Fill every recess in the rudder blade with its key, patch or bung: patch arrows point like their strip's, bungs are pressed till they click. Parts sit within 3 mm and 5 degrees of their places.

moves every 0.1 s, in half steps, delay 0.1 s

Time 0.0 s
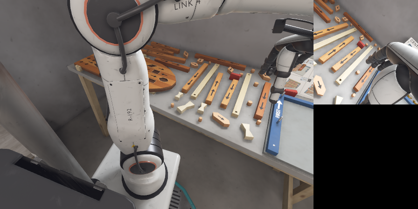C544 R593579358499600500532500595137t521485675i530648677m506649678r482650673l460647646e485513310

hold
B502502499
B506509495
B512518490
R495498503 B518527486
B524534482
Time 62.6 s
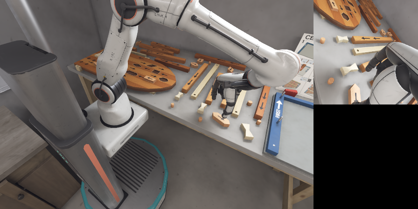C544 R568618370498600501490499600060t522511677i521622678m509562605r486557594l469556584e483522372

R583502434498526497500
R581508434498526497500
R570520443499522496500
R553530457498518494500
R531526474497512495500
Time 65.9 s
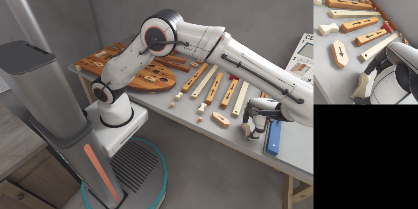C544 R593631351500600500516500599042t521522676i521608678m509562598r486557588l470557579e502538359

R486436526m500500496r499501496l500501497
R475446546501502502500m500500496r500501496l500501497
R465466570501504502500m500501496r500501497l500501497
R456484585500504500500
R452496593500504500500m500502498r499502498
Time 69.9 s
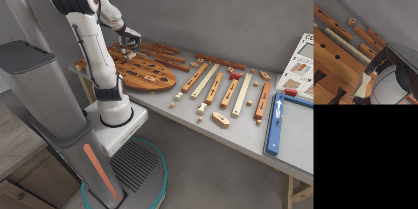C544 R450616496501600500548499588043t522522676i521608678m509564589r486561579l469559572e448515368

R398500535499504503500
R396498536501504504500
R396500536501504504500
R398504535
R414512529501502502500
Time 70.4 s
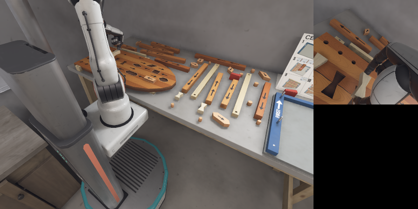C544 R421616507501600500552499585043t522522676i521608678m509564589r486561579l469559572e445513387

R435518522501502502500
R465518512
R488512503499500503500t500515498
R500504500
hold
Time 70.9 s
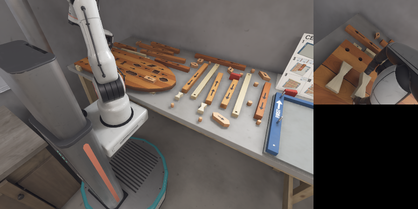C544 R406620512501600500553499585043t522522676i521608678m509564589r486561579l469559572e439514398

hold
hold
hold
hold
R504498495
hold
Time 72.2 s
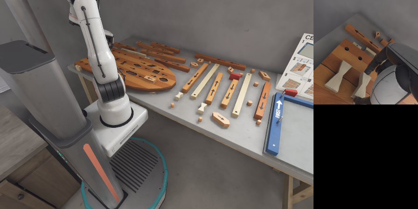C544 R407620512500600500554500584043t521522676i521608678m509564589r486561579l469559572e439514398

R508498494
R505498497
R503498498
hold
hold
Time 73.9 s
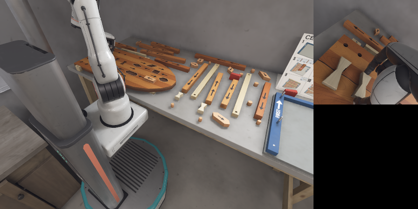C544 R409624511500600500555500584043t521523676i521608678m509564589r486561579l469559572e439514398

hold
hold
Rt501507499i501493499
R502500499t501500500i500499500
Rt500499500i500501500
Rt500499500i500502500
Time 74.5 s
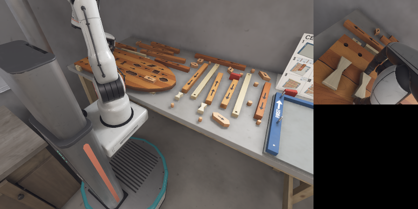C544 R409625511500600500555500584045t522521676i521609678m509564589r486561579l469559572e439514398

Rt499498500i500502500
Rt500498500i500502500
R499490498t500493500i500508500m500498506r500498505l501498504
R500480500t500491500i500511500m500497510l500498504
R503468501m500498511r500498510l501497508
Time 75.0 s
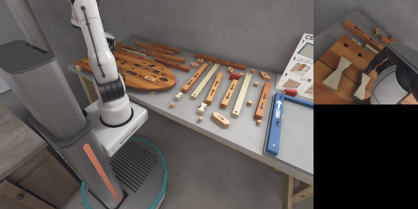C544 R408624511500600500555500584052t521516676i521616678m509563593r486560582l469558575e439514398

R507466503m500500509r500498507l500499505
R515476519m500501506r500500505l500500504
R524488539r500500503l500500502
R540496562m500500502r500500503l501499504
R548498579500502500500l501500502
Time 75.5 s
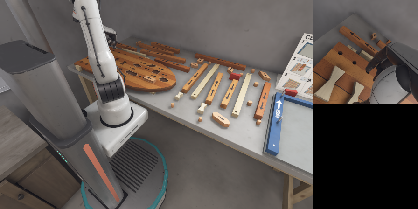C544 R412618517500600500555500584061t521510676i521622678m509562605r486558591l469556582e440514399

R553500585r500499502l501500502
R555498588503502501500
R557498587
R555498586504502499500
R555496588
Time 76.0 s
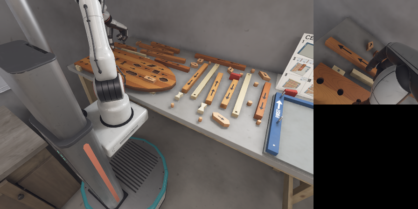C544 R427618541500600499556501583061t521510676i521622678m509562605r486557594l470556585e438519415

R554496587503502498500
R555498588
R554498587504502499500
R554496587
R554498587504502499500
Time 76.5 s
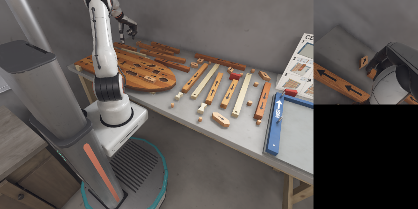C544 R440618563500600499557501582061t521510676i521622678m509562605r486557594l470556585e440528434

R553504585
R551508583504502499500
R541518569
R531526549504502499500
R518522527
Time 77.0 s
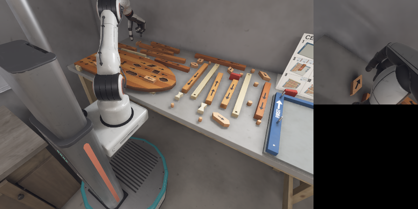C544 R455622587500600499558501582061t521510676i521622678m509562605r486557594l470556585e444545453

R507512510
hold
hold
hold
R501498497
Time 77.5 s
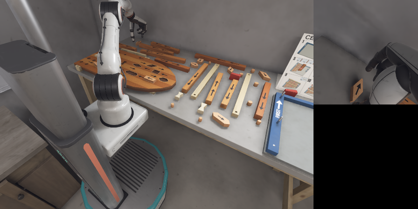C544 R456624590500600500558500581061t521510676i521622678m509562605r486557594l470556585e444549456

hold
hold
hold
R499496496
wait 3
R501508497500502500500t500504500i500497500
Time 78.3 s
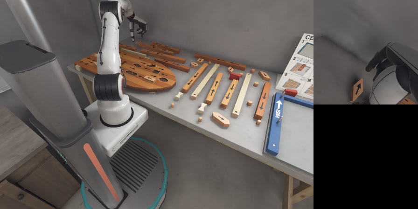C544 R456624589500600501558499581061t521510676i521622678m509562605r486557594l470556585e444548456

R501518494500504500500t500506500i500495500
R499526496t500506500i500495500
R499528496t500505500i500495500
R501524497t500505500i500495500
R501516497i500495500
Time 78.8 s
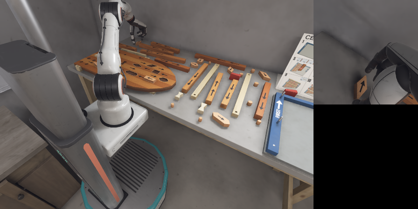C544 R456631589500600500560500580050t521517676i521615678m509562605r486557594l470556585e444549456

Rt500504500i500495500
Rt500504500i500495500
Rt500504500i500495500
Rt500501500i500498500
Rt501507499i501493499m500500497r500501497l500500498
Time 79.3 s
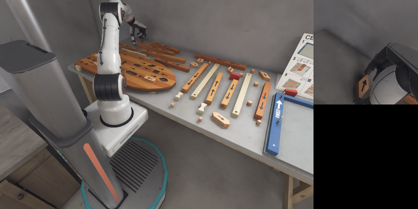C544 R456632589500600500560500580043t521521676i521610678m509562605r486557594l470556585e444550457

Rt501512499i502488499m500499495r500500496l501500496
Rt501514499i502487499r500500496
R501488497t500515499i501485498m500500495r500500496l501501496
R502476496m500500495r500500496l501501496
R501452494m500500496r500500496
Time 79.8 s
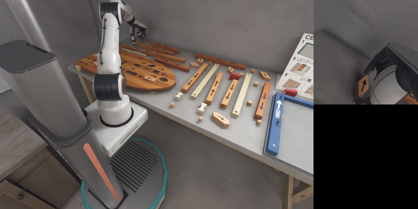C544 R456632589500600500560500580041t522523677i522609678m509561600r486557589l470556580e444549457

R501434490500498500500t501515498m500500496r500501496l500501497
R502430474500490500500m500500496r499501496l500501497
R506446452498480501500m500500496r499501496l500501497
R509468431500472500500m500501496r499501497l500501497
R509486417500466500500
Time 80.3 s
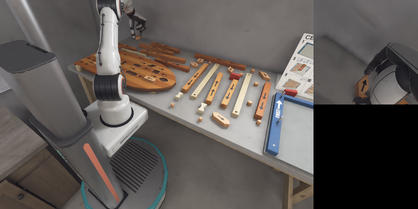C544 R457616582500600500551499586041t521523677i521608678m509561592r486558582l470558574e445541449

R509496410498462501500m500502498r500502498l500501498
R509498410498462501500
R511498408498462501500
R511498408499462503500r499502499
R511498408499462503500
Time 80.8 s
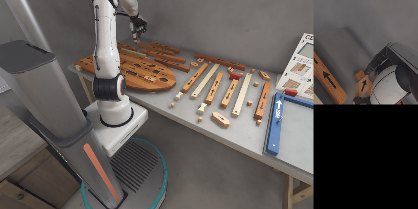C544 R459616558501600501517499598042t521523677i521608678m509563589r486560580l469559572e449523426

R511500408497462502500
R510498411497462502500
R510498411497462502500
R511498408497462502500
R511500408497460502500
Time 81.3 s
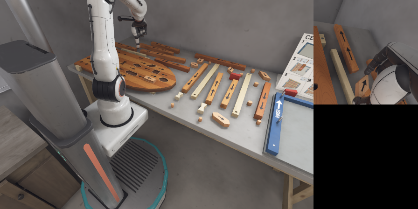C544 R461616534501600501481499598042t521523677i521608678m509563589r485561579l469559572e451516408

R510500411497460502500
R508500412497462502500
R510498411496462501500
R510498411496460501500
R510500411494460502500
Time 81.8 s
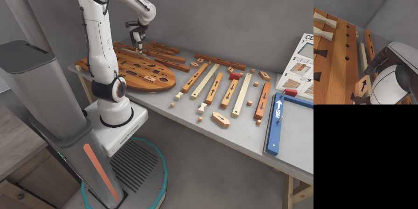C544 R463616509501600502447499585042t521523677i521608678m509563589r485561579l469559572e450514394

R509502410494462502500
R509500410494462502500
R510502414496462501500
R508512427496468501500
R507520442494474502500
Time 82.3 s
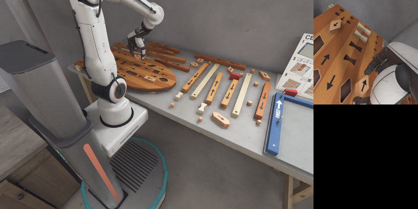C544 R465616486501600503421499561042t521523677i521608678m509563589r485561579l469559572e447513386

R505520468494484502500
R503514486
R502506496496498501500
hold
hold
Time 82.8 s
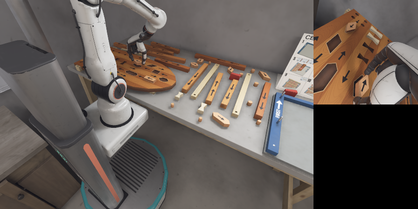C544 R466620479500600501415499553042t521523677i521608678m509563589r485561579l469559572e447513386

hold
hold
hold
R499500498
hold
R500500500
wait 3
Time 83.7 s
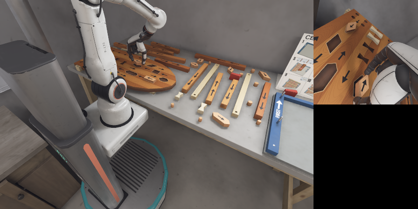C544 R466620480500600500415500553042t521523677i521608678m509563589r485561579l469559572e447513387

R497502499
R493504500
R491506501500502500500
R494506502
R494506502
R496506501
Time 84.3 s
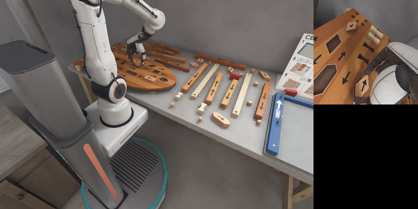C544 R464622480500600500416500554042t521523677i521608678m509563589r485561579l469559572e447513387

R499506498
R502504499
R502504499
R501504497
R501504497
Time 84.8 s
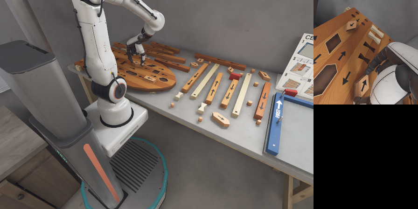C544 R464623481500600500416500554042t521523677i521608678m509563589r485561579l469559572e448513387

R500504500
R500504500
hold
R501500497
hold
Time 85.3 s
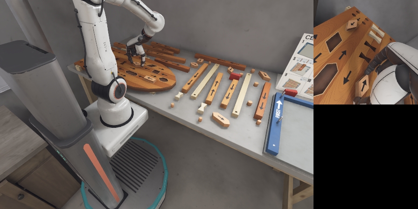C544 R464625481500600500416500554042t521523677i521608678m509563589r485561579l469559572e448513388

hold
Rt500512499i501488499
R500500500t500505500i500496500
Rt500499500i500501500
Rt500499500i500501500
Rt500498500i500502500
Rt500498500i500502500
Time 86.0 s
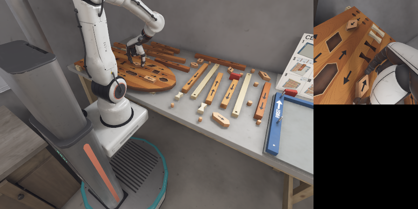C544 R464625481500600500416500554045t521521677i521610678m509563589r485561579l469559572e448513388

R501492497t500495500i500505500m500500502r500499501l500499501
R501484497t500497500m500499508r500498506l501498505
R502476499m500498510r500498505l501498504
R500474500m500499510r500498509l501498508
R500482500t500501500m500500507r500500506l500499505
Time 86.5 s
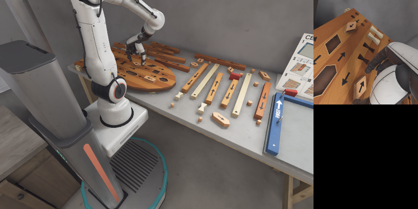C544 R464621480500600500416500554050t521517677i521615678m509562598r486559585l469557576e447513387

Rm500500505r500501505l500500504
R501498497r500500503l501500502
Rm500500502l501500502
Rr500499502l501500502
Rr500499502l501500502
hold
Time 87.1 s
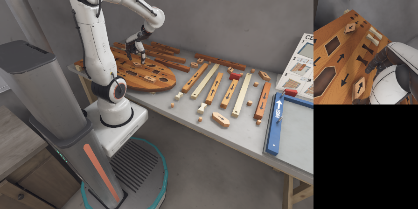C544 R464620480500600500416500554050t521518677i521615678m509562605r486558593l470556584e447513386

Rl500499501
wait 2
R500494500t500505500i500495500
R502490499t500511500i500489500
R507492493500504500500t500501500i500498500
R517494482500508500500t501505499i501495499m500500499r500500499l501500499
R535496462500516500500t500501500i500496500m499500500r501500500l501500500
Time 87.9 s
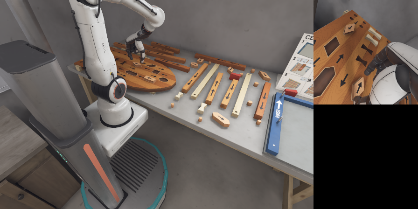C544 R464618480500600500416500555039t521525677i521608678m509562605r486557594l469555585e446513385

R552498445500526500500t500504500r500500501
R563500433500534500500t500499500i500500501m500500501r500500501
R567500428499536498500t501506499i501494499m500500499r500500499l500500499
R569500424497536499500t500502500i500497500m500501500r500500499l500501500
R571500423497536499500t500503500i500495499
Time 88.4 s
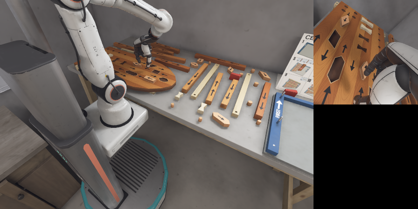C544 R476618467499600501430498571036t521526677i521606679m509561605r486557594l470555585e437514376

R571500426496536498500t500507499i500492498m500500497r500501497l500501498
R571500426496538498500t500501500i500501500m500500501r500500501l500499500
R571500426496536498500
R572500425494536499500
R572502425494536499500
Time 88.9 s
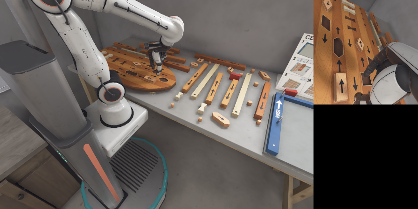C544 R497618445499600502462497593029t522532676i522602678m509562605r486557594l469555584e427516377

R572502425496536498500t500499500
R572500425496538498500
R571500426494538499500
R571500426494536499500
R572500425496536498500
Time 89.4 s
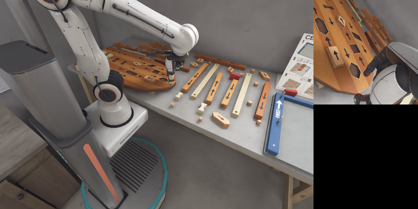C544 R516618424499600502497498600032t521530676i522604678m509562606r486557594l469555584e428515384

R572500427496536498500
R572500427496536498500
R572500425496538498500
R572500425496538498500
R571498426496538498500
